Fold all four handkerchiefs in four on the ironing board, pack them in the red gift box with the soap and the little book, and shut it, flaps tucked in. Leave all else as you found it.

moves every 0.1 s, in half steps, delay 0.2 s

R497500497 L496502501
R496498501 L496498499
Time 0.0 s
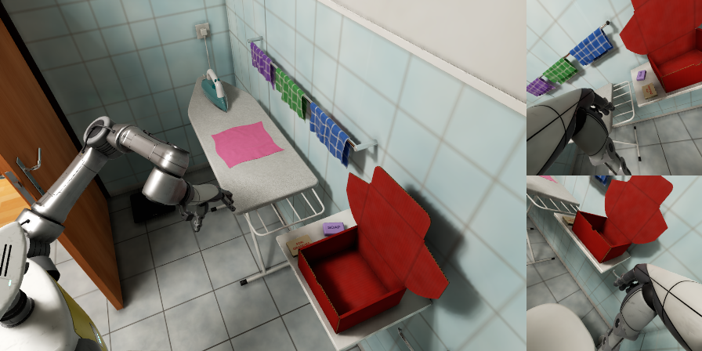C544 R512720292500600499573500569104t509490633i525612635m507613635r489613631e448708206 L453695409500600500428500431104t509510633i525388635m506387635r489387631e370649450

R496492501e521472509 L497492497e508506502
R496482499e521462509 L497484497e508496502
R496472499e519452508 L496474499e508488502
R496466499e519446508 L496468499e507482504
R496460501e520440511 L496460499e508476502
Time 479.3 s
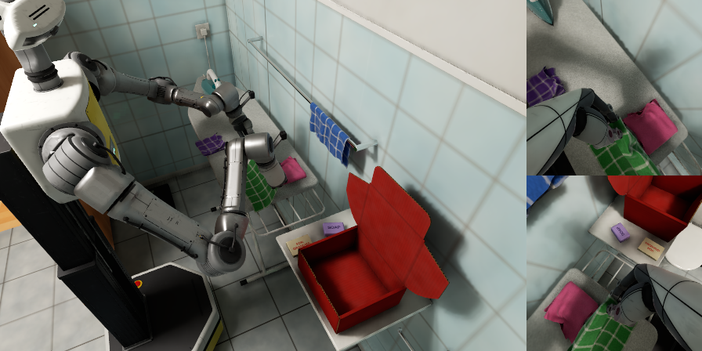C544 R500714471488568572544569442000t518548632i524560635m506558634r489555631e461683367 L482714515544568442511431428000t518453634i526440636m507442635r489447631e381675560

R499534496499500506500t500508497 L499534498499500506500t501488495
R491534494496500507500t500508497e505500524 L491534494496500507500t501488495i497511496r500501500
R482534490496500509500t500508497e503500521 L482534490496500509500t501488495
R476532488495500511500t500508497 L476530486495500511500t501488495
R475528486492500517500t500508497 L475526486494500517500t501487495
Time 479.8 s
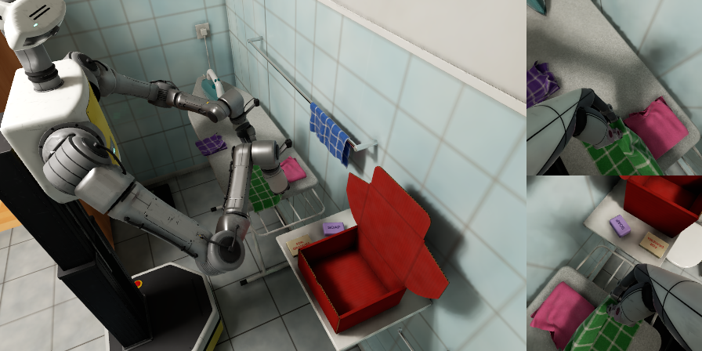C544 R499724470484569570539570440000t518548632i524560635m506558634r489555631e460684368 L480724514540569439515430430000t518453634i526441636m507443635r489448632e381677557

R473524485491500522500t500508497 L473526485493500523500t501487495
R473522485490500524500t500508497 L472524487490500524500t501487495
R472524487490500524500t500508497 L473524485490500524500t501487495
R472524487491500522500t500508497 L473522485490500524500t501487495
R472524487491500522500t500508497 L473524485491500522500t501487495e517494496
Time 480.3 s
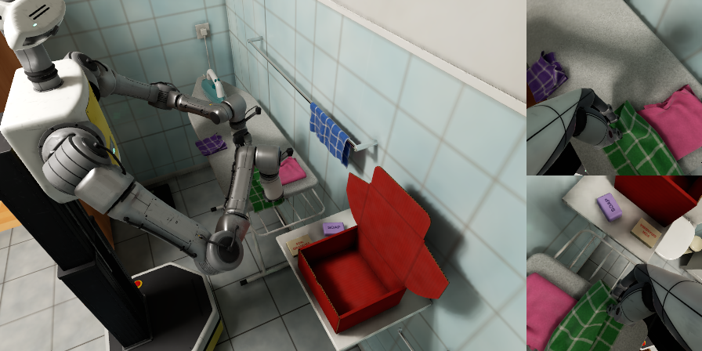C544 R491730467470570565525571434000t518548632i524560635m506558634r489555631e459685369 L472730510526570434530429436000t518453634i526441636m507443635r489448631e382678556

R473526485491498522500t500508497 L472524487491500522500t501487495
R475526486491498521500t500508497 L474524488493502521500t501487495
R478524487492500519500t500508497 L478524489494502519500t501487495
R482520490492500515500t500508497 L482520490494500515500t501487495
R485514492495500511500t500508497 L486514491495500511500t501487495
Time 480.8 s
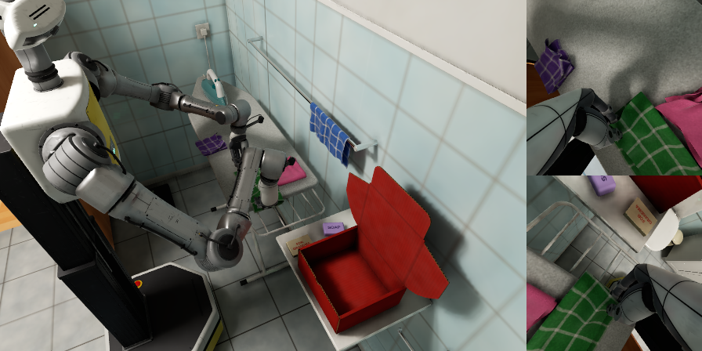C544 R485736464458569559513569429000t518548632i524560635m506558634r489555631e459686372 L466736508514569429542431441000t518453634i526441636m507443635r489448631e384679554

R491508496t500508497 L491508494t501487495
R495502495500500502500t500508497 L495502495500500502500t501487495
Rt500508497 L497500497t501487495
Rt500508497 Lt501487495
Rt500508497 Lt501487495
Rt500508497 Lt501487495
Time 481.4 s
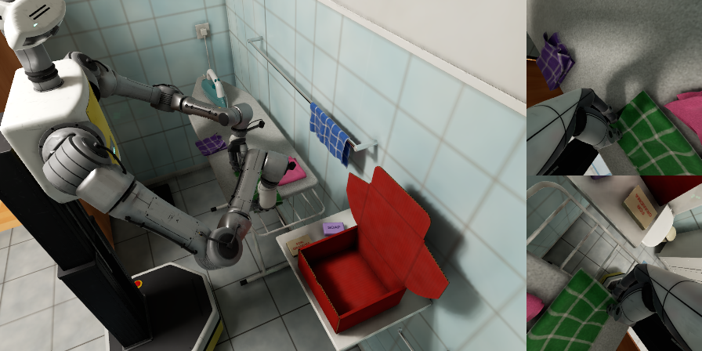C544 R483738463455568558510568428000t518548632i524560635m506558634r489555631e458687373 L464738507511568427546431443000t518453634i526441636m507443635r489448631e385679553

Rt500508497 Lt501487495
Rt500508497 Lt501487495
Rt500508497 Lt501487495
Rt500508497 Lt501487495
R498500500t500508497 L499498496t501487495
R496500499t500505498i500494498r500501500 L499498494t501490496i498508497m499502499r500498500
R496498501t499499500i500497499m501501501r500504500 L500498492t500497499i498505499m500501500r500496500
R494498501500500498500t498492502i500502500m501504501r500508500 L498498491t499506500i499499499m500496500r500492500
R494496501i500501500m500503501r500505500 L498496491502500499500t499504501i499501500m500499501r500495500
R494496499500500498500t498490502i500505501m500506501r500506500 L497496493t499507501i500497500m500495501r500494500
